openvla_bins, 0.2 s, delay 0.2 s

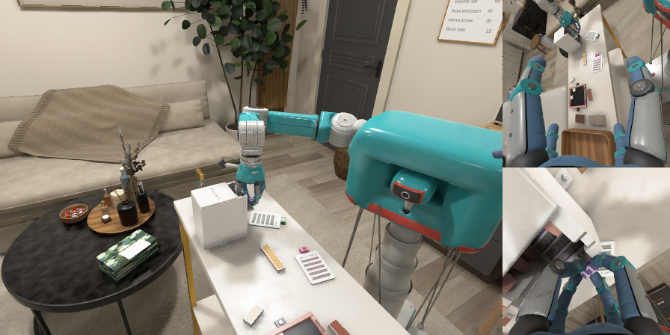R -3 96 870, -2 88 48, 88 -21 43, 12, tips 0 -8 122, 16 0 122, 0 17 122, -17 0 122. L 431 42 456, -68 33 66, 56 -35 75, 126, tips 0 73 123, 73 0 123, 0 -73 123, -73 0 123. Base. Camera 599, 1 -88 -48

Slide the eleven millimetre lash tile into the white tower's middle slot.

128 126 128 128 127 129 60 128 119 128 133 128 128 128 134 128 123 128 128 128 128 128 128 128 128 255 128 128 128 128 128 128 128 128 128 128 128 128 128 128 128
